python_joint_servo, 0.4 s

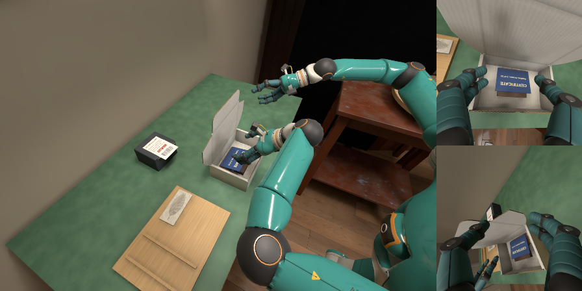R joints 101 88 -65 104 -97 35 -9, 673 -239 218, 75 42 -51, -14 -65 -75, 67, tips 0 -43 146, 12 41 146, -12 41 146. L joints 111 37 -66 102 -134 93 8, 609 -19 148, 72 -3 -70, 15 -97 19, 81, tips 0 53 146, 12 -45 147, -12 -45 147. Torso joints 386. Base. Camera 421 409 641, 38 -57 -73, -81 -58 2
right.servo_j([1.765, 1.543, -1.135, 1.812, -1.696, 0.606, -0.165])
right.gripper.move(0.067)
right.move_thumb(0.000, -0.043, 0.146)
right.move_index(0.012, 0.041, 0.146)
right.move_middle(-0.012, 0.041, 0.146)
left.servo_j([1.941, 0.654, -1.143, 1.786, -2.343, 1.628, 0.131])
left.gripper.move(0.081)
left.move_thumb(0.000, 0.053, 0.146)
left.move_index(0.012, -0.045, 0.147)
left.move_middle(-0.012, -0.045, 0.147)
torso.move(0.386)
base.move(0.000, 0.000, 0.000)

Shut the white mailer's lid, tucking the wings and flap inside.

right.servo_j([1.766, 1.543, -1.135, 1.812, -1.696, 0.608, -0.164])
left.servo_j([1.819, 0.841, -1.038, 1.995, -2.452, 1.550, 0.334])
left.gripper.move(0.063)
left.move_thumb(0.000, 0.040, 0.146)
left.move_index(0.012, -0.034, 0.146)
left.move_middle(-0.012, -0.033, 0.146)
